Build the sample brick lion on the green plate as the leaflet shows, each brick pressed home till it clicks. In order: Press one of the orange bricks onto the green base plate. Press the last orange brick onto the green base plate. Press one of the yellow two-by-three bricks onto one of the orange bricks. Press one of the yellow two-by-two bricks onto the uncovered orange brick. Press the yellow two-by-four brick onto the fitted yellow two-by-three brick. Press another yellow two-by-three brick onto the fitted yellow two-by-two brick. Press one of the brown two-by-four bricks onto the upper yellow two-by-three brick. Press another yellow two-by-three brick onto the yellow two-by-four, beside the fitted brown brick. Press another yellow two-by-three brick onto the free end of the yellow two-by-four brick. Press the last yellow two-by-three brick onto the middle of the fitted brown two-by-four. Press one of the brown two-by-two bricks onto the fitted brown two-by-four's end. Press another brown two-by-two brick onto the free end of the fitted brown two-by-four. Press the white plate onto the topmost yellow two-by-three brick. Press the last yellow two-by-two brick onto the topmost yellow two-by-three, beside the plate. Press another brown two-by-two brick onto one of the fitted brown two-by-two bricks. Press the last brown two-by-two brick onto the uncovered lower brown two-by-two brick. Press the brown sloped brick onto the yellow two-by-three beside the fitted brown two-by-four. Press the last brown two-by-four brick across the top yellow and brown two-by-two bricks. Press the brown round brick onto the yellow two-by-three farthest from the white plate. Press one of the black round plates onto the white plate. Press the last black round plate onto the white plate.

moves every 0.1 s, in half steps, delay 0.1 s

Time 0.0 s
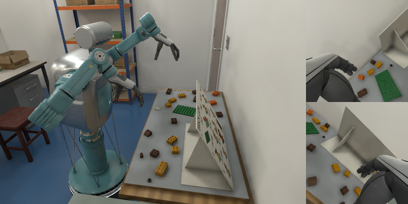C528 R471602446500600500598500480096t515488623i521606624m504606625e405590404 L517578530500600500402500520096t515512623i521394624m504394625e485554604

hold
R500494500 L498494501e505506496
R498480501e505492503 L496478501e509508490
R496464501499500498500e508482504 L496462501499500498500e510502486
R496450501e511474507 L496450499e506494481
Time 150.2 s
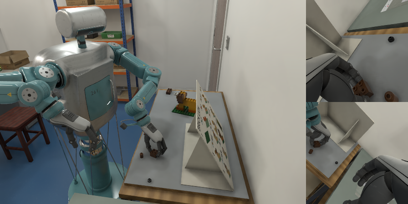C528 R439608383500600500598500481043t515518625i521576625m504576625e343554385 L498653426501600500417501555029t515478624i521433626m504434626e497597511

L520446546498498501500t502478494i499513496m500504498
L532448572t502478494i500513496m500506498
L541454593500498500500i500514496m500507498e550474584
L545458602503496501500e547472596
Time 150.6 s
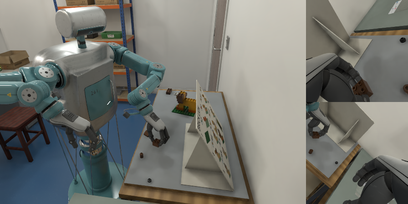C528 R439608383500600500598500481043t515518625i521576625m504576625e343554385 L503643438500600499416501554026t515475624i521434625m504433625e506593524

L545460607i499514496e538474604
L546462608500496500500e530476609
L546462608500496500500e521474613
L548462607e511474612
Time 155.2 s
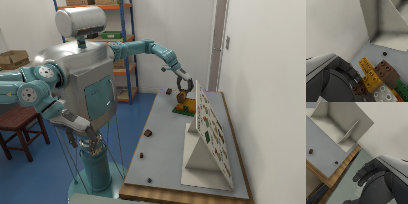C528 R439608383500600500598500481043t515518625i521576625m504576625e343554385 L544630532501600499411501546026t514475624i521434625m504434625e489578609

R554500525500504500500 L500502500t501484496i500510497m501504499
R579502534500508500500 L499500498t500495499i500504499m500502499
R593500540500514500500 Lt500501500i500499500m500499500
R603500545500518500500e667634449 L499498498i500499500
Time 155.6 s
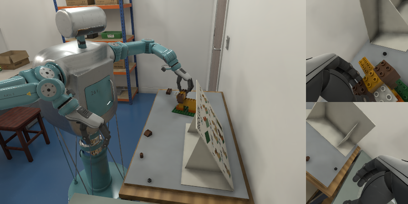C528 R457608391500600501596501473043t515517625i521576625m504575626e363573373 L544630532500600499411501546029t514477624i521433625m504432625e489578609

R609498551500520500500 L500492500t500502500i500499500m500499500e500492500
R613498558497518499500 L494474506500502500500t500502500i500498500m500498500e494484506
R611502562499518498500 L486454511500504500500t500502500m500498500
R600512571500518500500 L466448524500510500500t501505500i500493500m500493500
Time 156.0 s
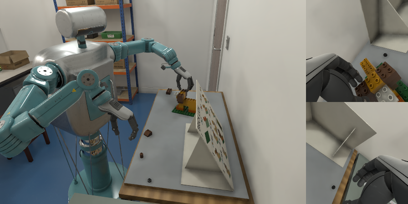C528 R480608403500600500592500460043t515517625i521576625m504575626e400590372 L542623533500600499412500548034t514479624i521430625m504430625e488575610

R585522583500520500500 L448446538500516500500
R558536601499520498500e607510548 L433452548500520500500
R531548611499518498500e584486541 L432458549501522502500i500498500
R509554611499518498500e574470538 L437466546501520502500
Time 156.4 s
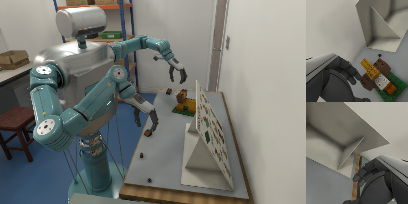C528 R491615421500600500586500449043t515517625i521576625m504575626e425592382 L530614542500600499419500558043t515482624i521425625m504424625e474571620

R498558611500518500500e576466544 L447472539500516500500
R495560610502520499500e579466556 L456478531500510500500
R494558609502520499500e581464569 L466482524501506502500
R493556604502518499500e577468579 L481490515
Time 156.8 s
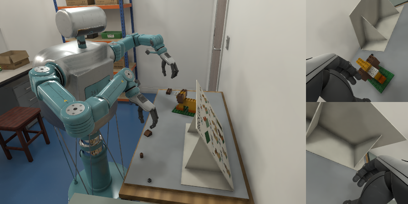C528 R490627445500600500578500437043t515517625i521576625m504575626e442584394 L520609549500600500424500565043t515482624i521424625m504424625e462569625

R495554596501518502500e570474586
R497552580501516502500e557482580
R496550564502512499500e540486569
R496548541502508499500e525494550
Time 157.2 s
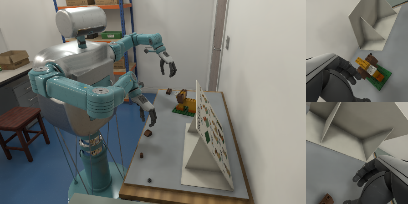C528 R489640463500600500569500428043t515517625i521576625m504575626e454580411 L520608550500600500424500565043t515482624i521424625m504424625e461569625

R498542523e513504527
R500526507
R501508502
R500500500
